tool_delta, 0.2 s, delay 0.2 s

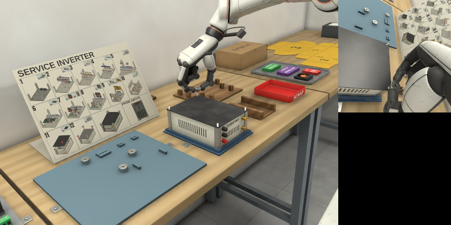R 67 420 1067, 0 100 0, -95 0 -33, 8, tips 25 45 155, 25 84 156, 9 64 89, -15 61 79, -31 60 72. Base. Camera 512, -3 42 91, 100 7 0

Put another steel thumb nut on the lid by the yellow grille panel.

R501501501500500499492t501507498i501493497m500500500r500501500l501500500 B500500500
